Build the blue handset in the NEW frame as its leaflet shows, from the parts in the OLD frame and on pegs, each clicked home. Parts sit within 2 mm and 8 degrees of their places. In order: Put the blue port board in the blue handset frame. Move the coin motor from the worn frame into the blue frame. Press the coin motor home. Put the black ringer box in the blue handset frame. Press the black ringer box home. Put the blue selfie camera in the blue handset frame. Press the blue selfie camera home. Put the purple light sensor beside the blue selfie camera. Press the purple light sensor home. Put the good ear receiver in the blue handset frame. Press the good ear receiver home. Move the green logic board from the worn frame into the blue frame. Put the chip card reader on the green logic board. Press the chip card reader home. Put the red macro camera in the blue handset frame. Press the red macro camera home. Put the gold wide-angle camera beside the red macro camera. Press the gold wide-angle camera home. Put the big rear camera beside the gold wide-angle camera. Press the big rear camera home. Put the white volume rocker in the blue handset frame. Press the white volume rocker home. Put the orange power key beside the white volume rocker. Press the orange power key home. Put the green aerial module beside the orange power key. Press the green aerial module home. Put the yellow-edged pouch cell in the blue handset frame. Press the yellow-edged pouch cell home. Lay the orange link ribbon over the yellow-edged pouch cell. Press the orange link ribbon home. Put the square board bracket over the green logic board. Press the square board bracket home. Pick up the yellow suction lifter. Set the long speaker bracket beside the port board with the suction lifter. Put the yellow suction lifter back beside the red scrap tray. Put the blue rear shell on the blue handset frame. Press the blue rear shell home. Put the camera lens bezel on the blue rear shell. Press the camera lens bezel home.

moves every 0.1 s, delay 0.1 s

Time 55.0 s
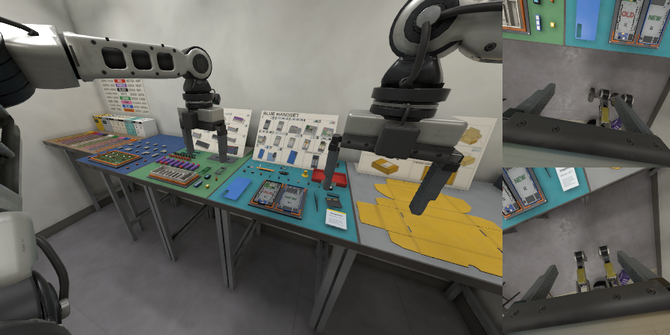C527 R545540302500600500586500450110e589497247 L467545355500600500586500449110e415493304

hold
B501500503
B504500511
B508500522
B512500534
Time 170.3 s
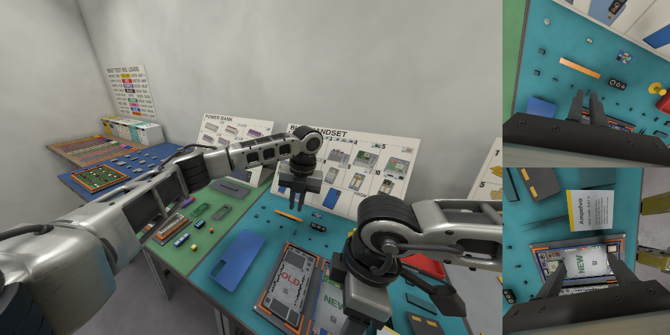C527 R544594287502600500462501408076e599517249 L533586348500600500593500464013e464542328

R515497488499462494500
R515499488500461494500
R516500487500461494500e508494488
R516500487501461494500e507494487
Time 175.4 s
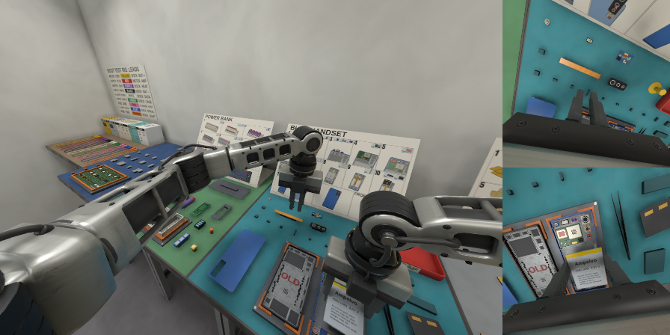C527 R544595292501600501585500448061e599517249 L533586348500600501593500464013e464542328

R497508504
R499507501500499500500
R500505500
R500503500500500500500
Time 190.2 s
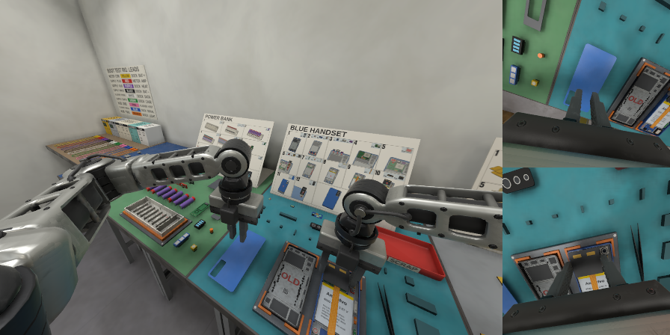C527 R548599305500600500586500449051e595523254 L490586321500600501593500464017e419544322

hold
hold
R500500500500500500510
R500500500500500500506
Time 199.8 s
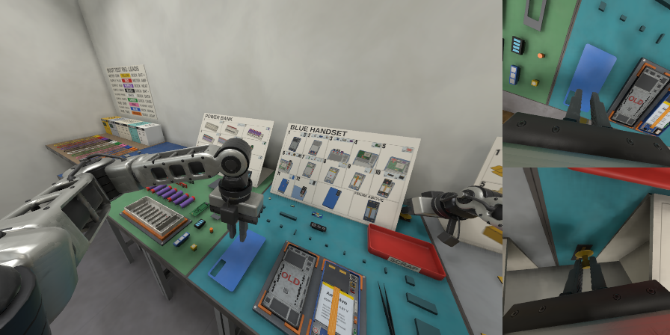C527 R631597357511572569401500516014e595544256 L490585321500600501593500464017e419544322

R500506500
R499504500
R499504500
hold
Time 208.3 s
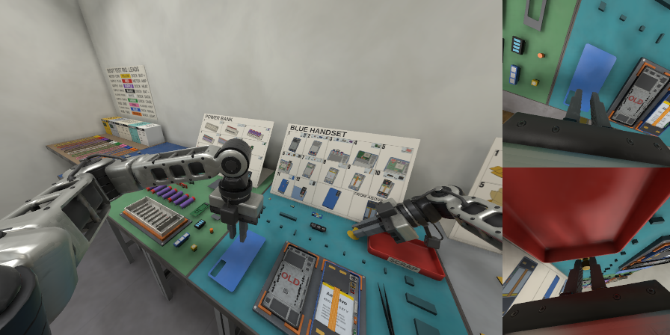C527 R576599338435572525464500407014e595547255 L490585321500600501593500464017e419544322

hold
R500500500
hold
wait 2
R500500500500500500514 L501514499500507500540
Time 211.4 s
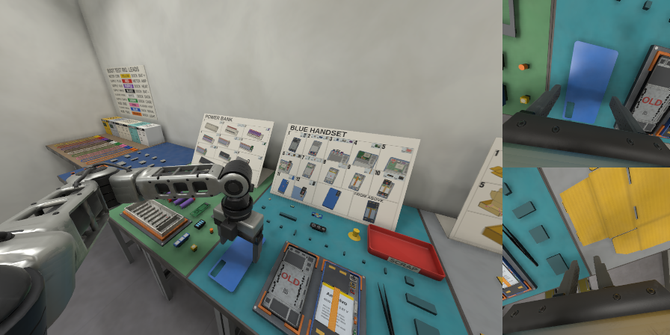C527 R589586252500600500576500434028e620528187 L491597320500600501585500448091e419548321

L501515501
L500509500
hold
hold
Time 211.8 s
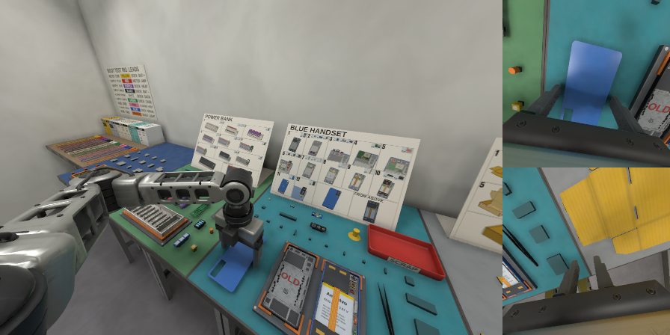C527 R589586253500600500575500434028e620528188 L491602321500600501585500448091e419551320

hold
L500500500500500500480
hold
hold
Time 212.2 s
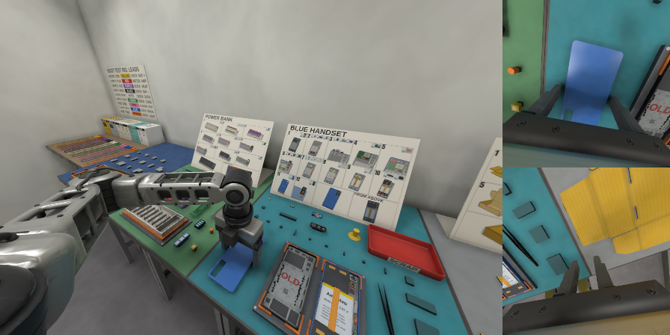C527 R589586253500600500575500434028e621528188 L491602321500600501585500448076e419550320

hold
L500495500500500500494
L500486500
L502481499500504500500
L506484497500511500500
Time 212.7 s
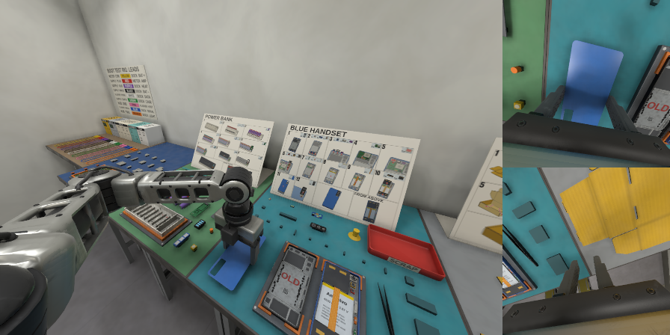C527 R589586253500600500575500434028e621528188 L491598321500600501585500448076e419549321

L513489494500521500500
L519493490500531500500
L522495488500537500500
L523497487500539500500e525499509
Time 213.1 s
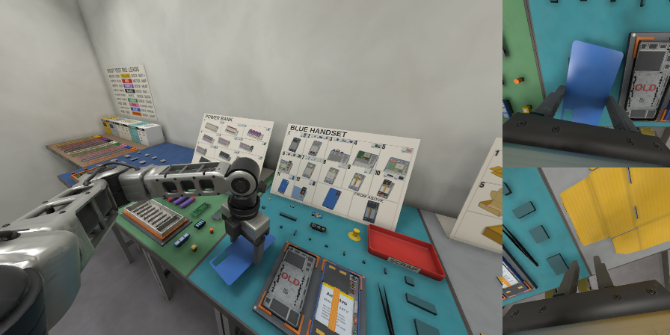C527 R589586252500600500575500434028e621528188 L497594317500600501561500421076e427549324

L523499487499540500500e525498508
L523500487500540500500
L523500487500540500500
R500500500 L523500488500540500500
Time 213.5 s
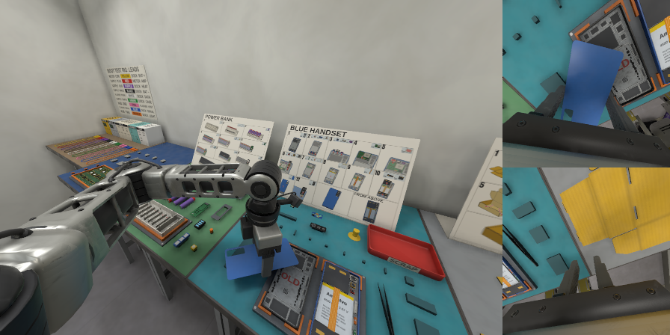C527 R589586253500600500575500434028e621528188 L507594312500600500507500400076e438549327

L523500488500540500500
L523500487500540499500
L523500487500539499500
L523500488500539500500
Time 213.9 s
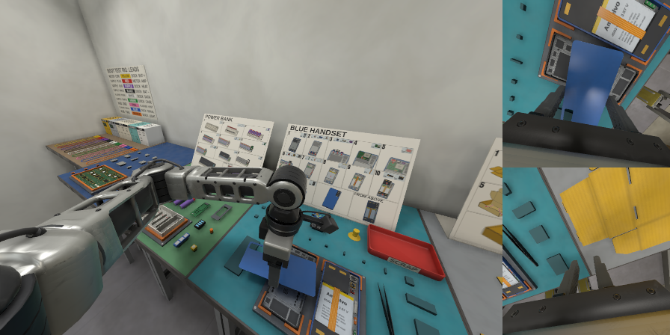C527 R589586253500600500575500434028e621528188 L515594307501600500457500410076e447549328

L523500488500540500500
L523500487500540500500
L523500487500540500500
L523500487500540500500
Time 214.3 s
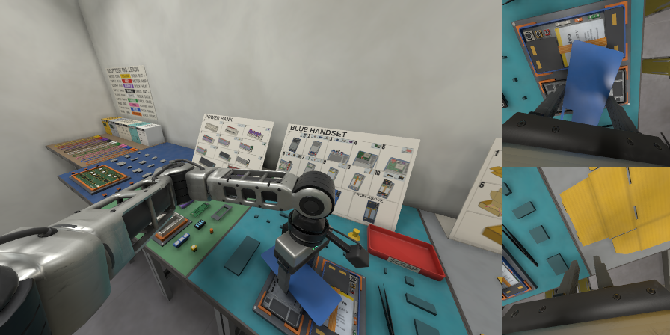C527 R589586253500600500575500434028e621528188 L526594301500600500411500455076e461549327

L523500487500540500500e525494497
L523500488500540499500
L523501488500539500500
L522503488500537500500
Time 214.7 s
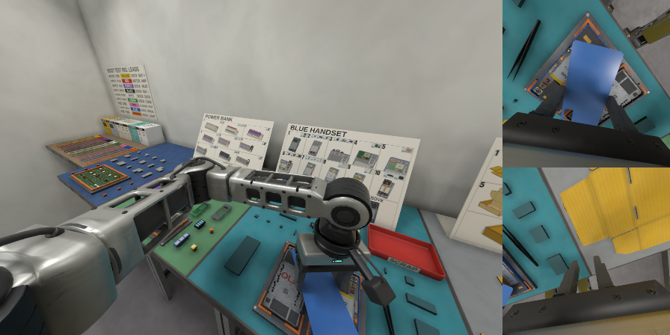C527 R589585253500600500575500434028e620527188 L536594296500600500401500512076e472547325

L518505490500531500500
L512507494500521499500
L506508497500512499500
L502508499
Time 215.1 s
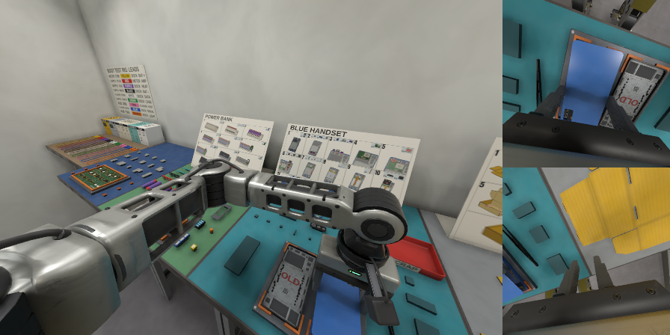C527 R589585253500600500575500434028e620527188 L543596292500600500413500550076e478547323

L501507499
L500505500
L500503500
hold
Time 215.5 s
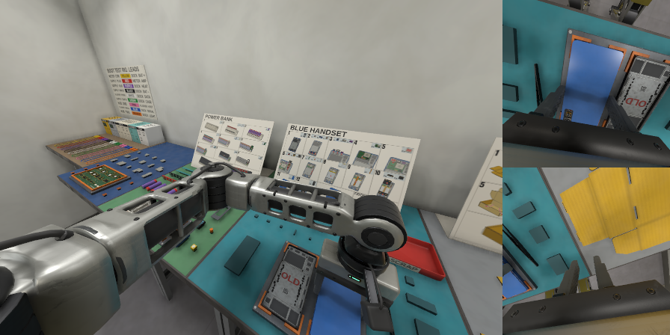C527 R589585253500600500575500434028e621527188 L543599292500600500414500552076e478549323

hold
hold
L500500500500500501510
L500500500500500501506
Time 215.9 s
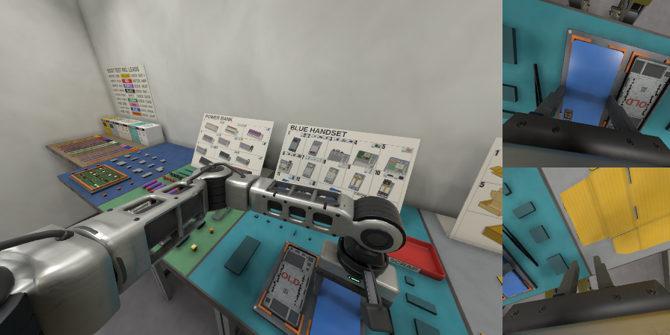C527 R589585253500600500575500434028e621527188 L543599292500600500414500551077e478549323

hold
hold
L500499500
L500497500
L495496503
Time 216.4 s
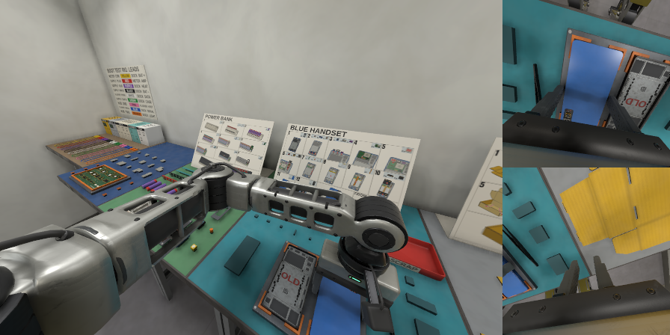C527 R589585253500600500575500434028e621527188 L543598292499600500414500551082e478548323

L485498508
L478500513
L477500514
L482501510
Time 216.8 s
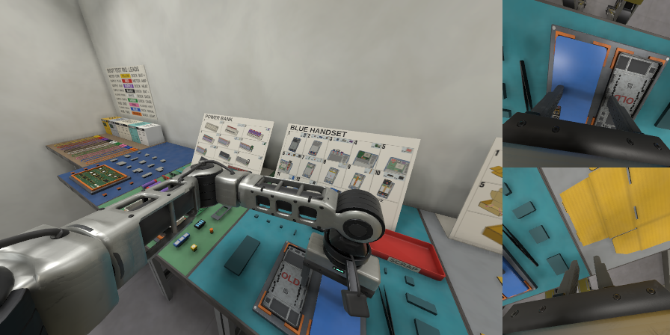C527 R589585253500600500575500434028e621527188 L535598297500600500414500551082e470548326

L491503505
L498505501
L500507500500500500500
L500509500
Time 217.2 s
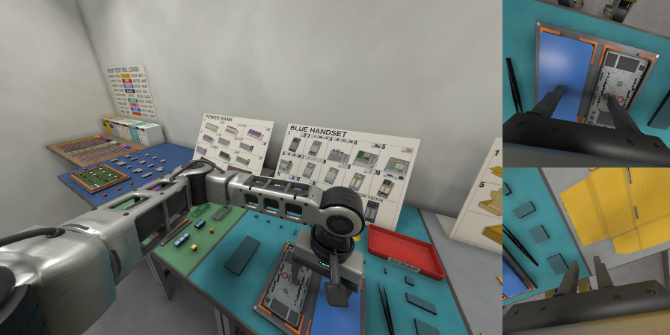C527 R589585253500600500575500434028e621528188 L533598298500600500414500552082e467549326

L500511500
L500512501
hold
hold
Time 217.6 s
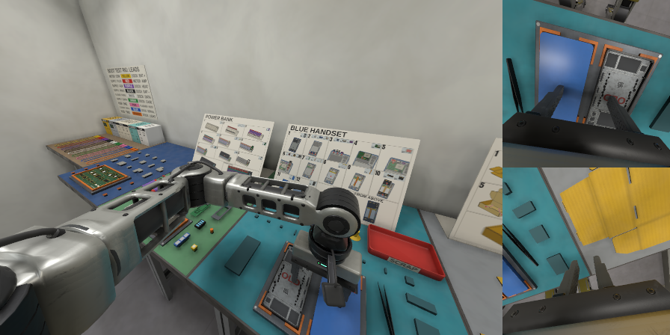C527 R589585253500600500575500434028e621528188 L533599298502600499415503552081e466550327

L500502501
L500495502501499503500
L503490508501493502500
L506487515501485501500
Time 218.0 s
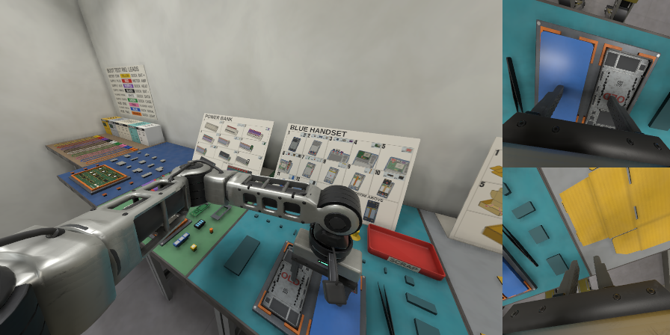C527 R589585252500600500575500434028e620527188 L533598298501600499414501551082e466549326

L511489527501474501500
L515493536500465501500e505492500
L517496541500460500500
L516498541501460500500
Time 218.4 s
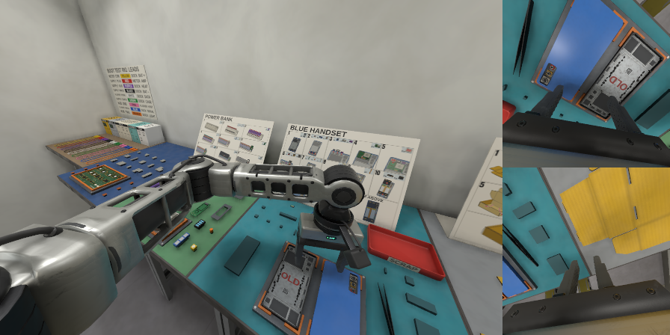C527 R589585253500600500575500434028e621527188 L539594313500600499400500503082e469546326

L516499541501460500500
L517500541501460500500
L517500541501460500500
L516501540500461499500
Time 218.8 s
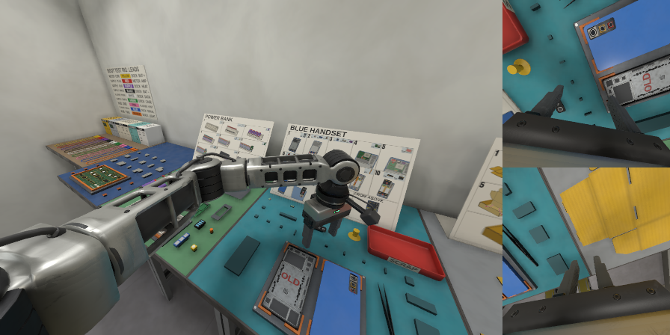C527 R589586253500600500575500434028e621528188 L546594330500600499415499447082e475545325

L514502536501465499500
L512504531501471500500
L509506520501481500500
L505507510501490499500
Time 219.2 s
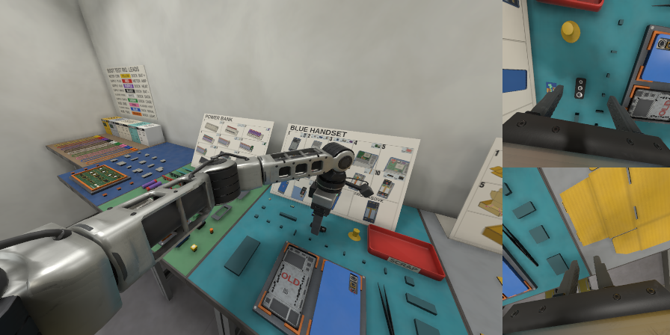C527 R589586253500600500575500434028e620528188 L551595343500600499445499416082e483544322

L502505504
hold
L500501500
hold
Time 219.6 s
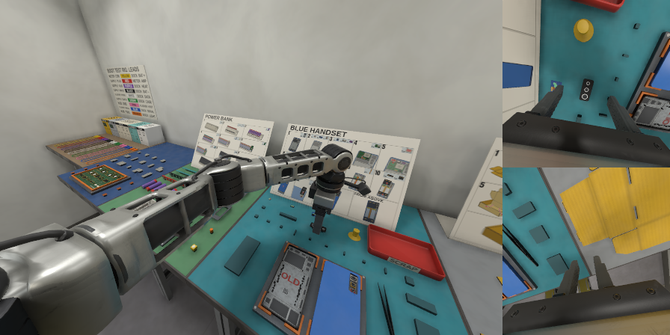C527 R589586253500600500575500434028e620528188 L552597344501600500447500415082e483545321

hold
hold
L500507500500500500460
L500514500500500500460e502503500
L500514500500500500460
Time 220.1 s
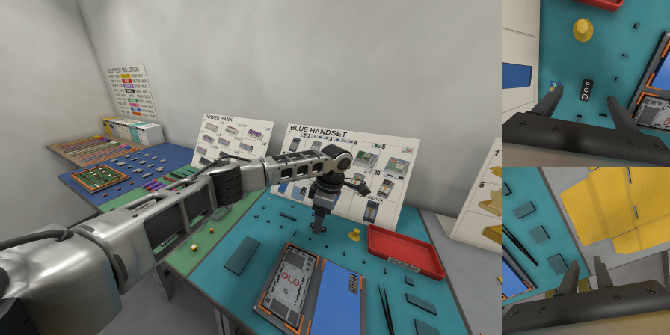C527 R589586253500600500575500434028e621528188 L552599344501600500447500415061e483546321

L500508501500500500485
hold
L500501500
hold
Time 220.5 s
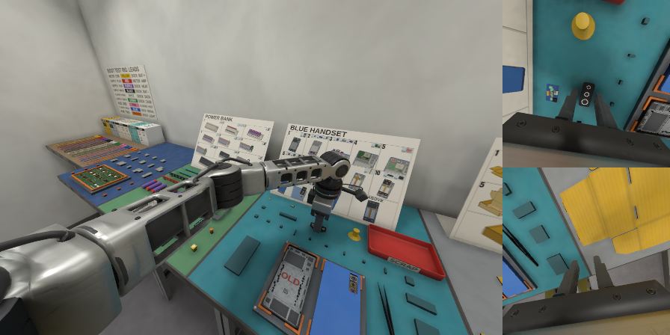C527 R589585253500600500575500434028e621527188 L552602344501600500447500415031e483547321

hold
hold
hold
L500500500500500500484
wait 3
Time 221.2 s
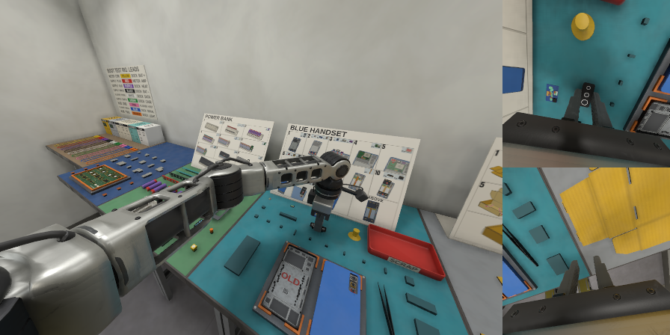C527 R589585253500600500575500434028e621527188 L552602344501600500447500415020e483547321

L500495500
L500487500500500500494
L501483497500504500500
L501486490500510500500
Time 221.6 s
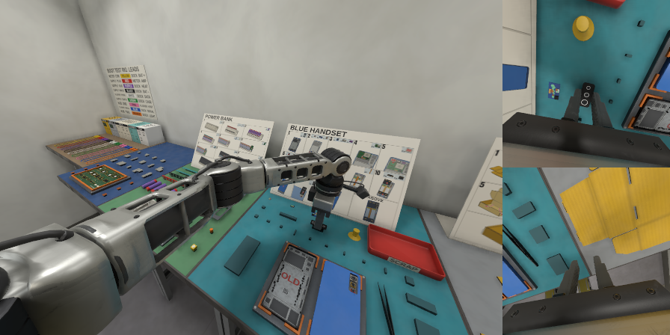C527 R589585253500600500575500434028e621528188 L552597344501600500446500416020e483545322

L502490481500519500500
L503492472500529500500
L503495466499535500500
L503497464499537501500
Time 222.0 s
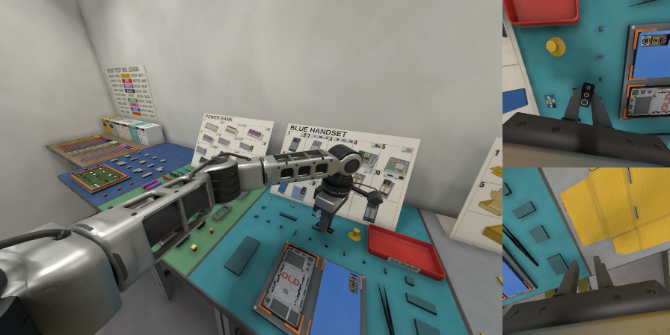C527 R589585253500600500575500434028e621528188 L553594333501600500418501443020e481544322

L503499464500538501500e500497500
Re500497499 L504500463500538500500
L503500464499537500500
L503501464499537500500
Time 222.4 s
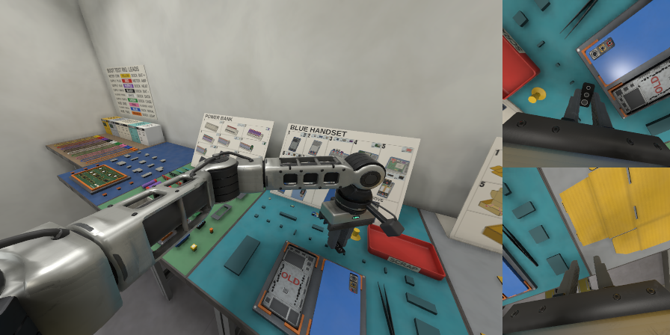C527 R589585253500600500575500434028e620527188 L554593319500600500401500488020e482543322

L503502465500536500500
L504503466500535500500
L503505472500529500500
L502506481499520500500
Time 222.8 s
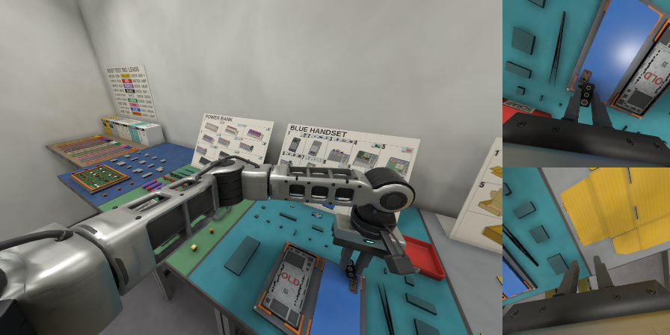C527 R589586253500600500575500434028e620527188 L555595303500600500410500543020e485545320

L501507490499511500500
L500507496
L500507499
L500505500
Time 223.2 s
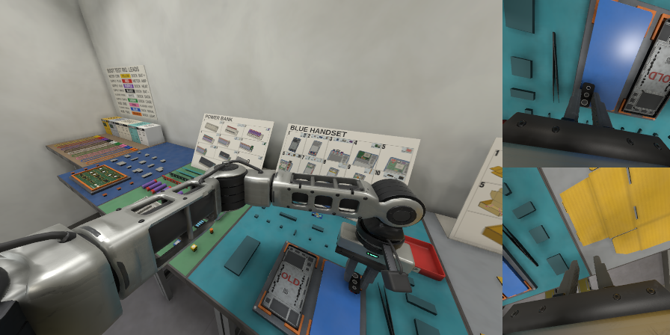C527 R589586253500600500575500434028e620527188 L556598301500600499415500552020e486546320

L500503500
hold
hold
hold
L500500501501500500510
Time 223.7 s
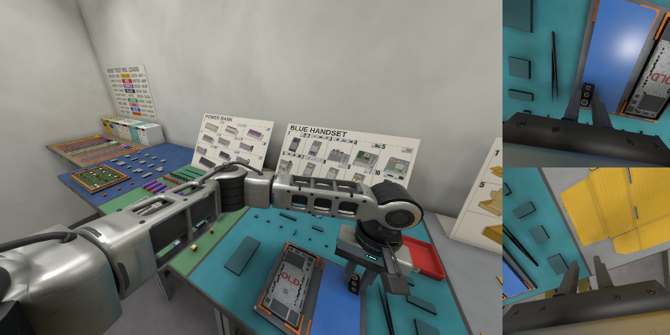C527 R589586253500600500575500434028e620527188 L556598301500600499414501552020e486547320

L500500501501500500506
L500500500500500500500
hold
L500499500
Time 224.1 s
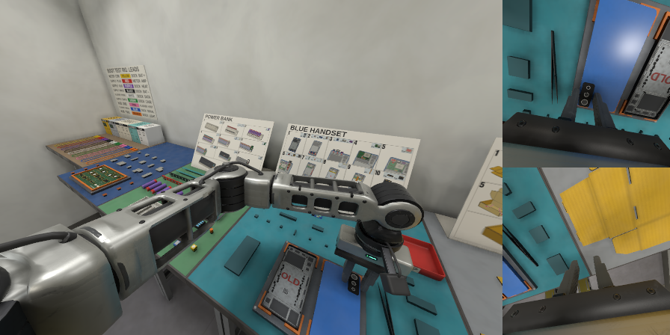C527 R589586253500600500575500434028e620527188 L556598301500600499414500552026e486547320

L500497500
L496496502
L489498506
L487501508
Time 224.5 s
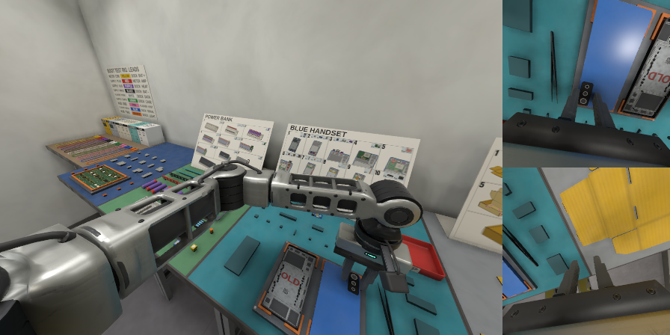C527 R589586253500600500575500434028e620527188 L554597301500600500414500552026e485546320

L493503504
L499504501
L500505500
L500506500
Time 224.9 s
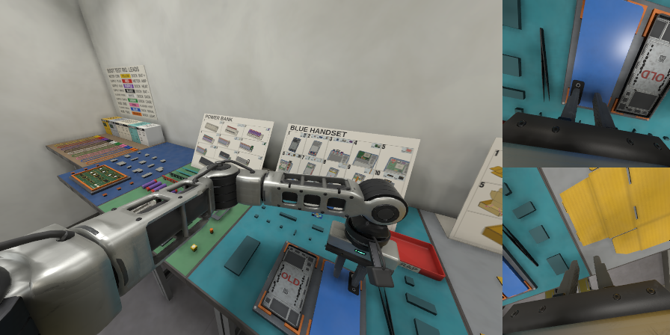C527 R589586253500600500575500434028e621527188 L552598303500600499414501552026e482547322

L500507500
L500507500
hold
hold
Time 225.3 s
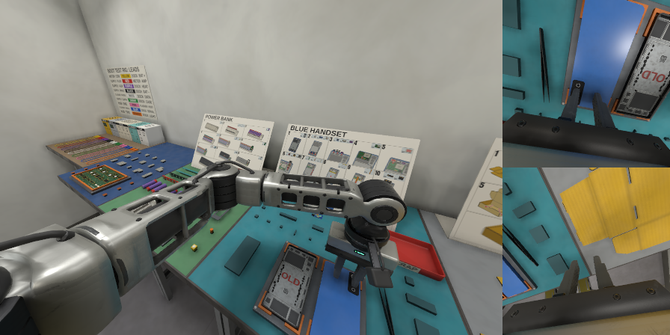C527 R589586253500600500575500434028e621527188 L552598303501600499414501552026e482547322

L500502500
L498497500
L491492502
L481487504
L467481507
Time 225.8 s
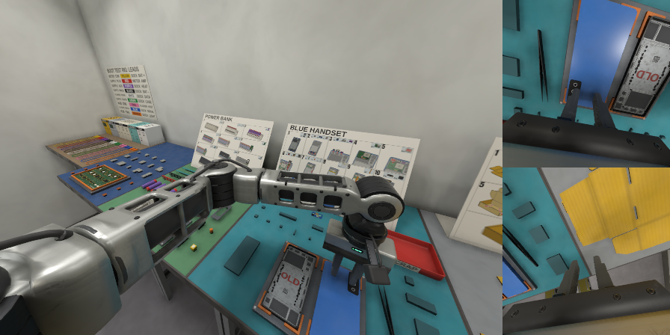C527 R589585253500600500575500434028e620527188 L548595304500600499414500552026e478546323

L455477509e459489514
L449478510e452487513
L449480510
L454485508
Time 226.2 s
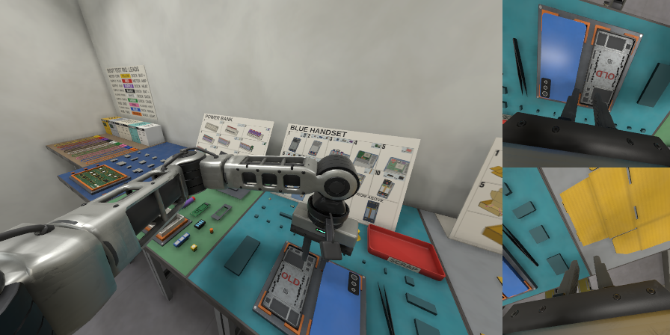C527 R589585253500600500575500434028e620527188 L531587307501600500414501552026e464542328

L462489507
L475494505
L487497503
L495499501
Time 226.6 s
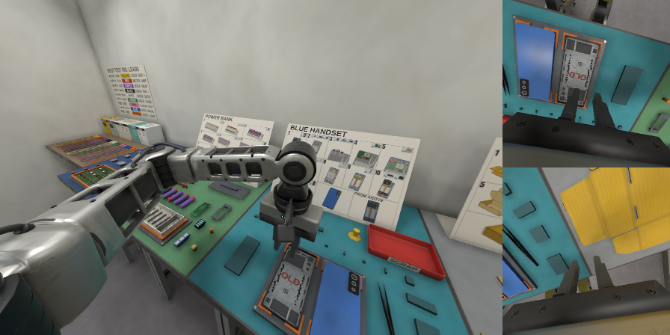C527 R589585253500600500575500434028e620527188 L516583310500600500414501552026e448540329

hold
hold
hold
hold
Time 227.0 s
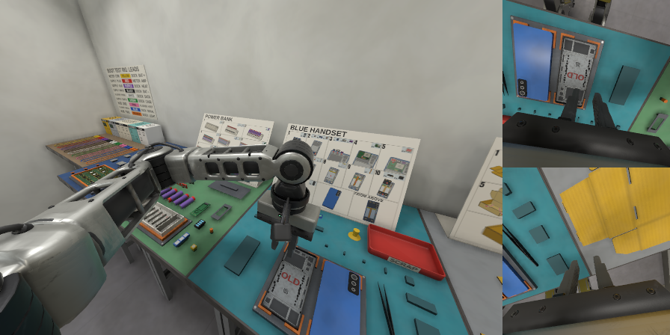C527 R589585253500600500575500434028e620527188 L516583310500600499414500552026e447540329

hold
hold
hold
hold
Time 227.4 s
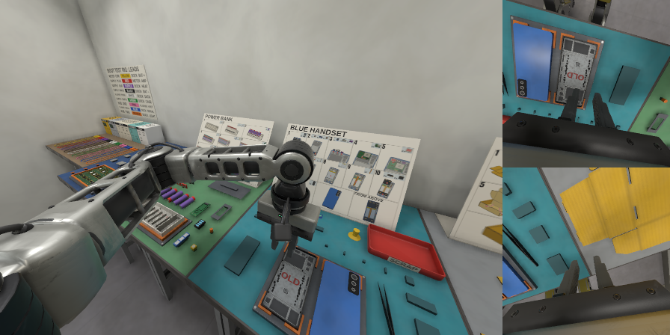C527 R589585253500600500575500434028e620527188 L516583310500600499414500552026e447540329

done
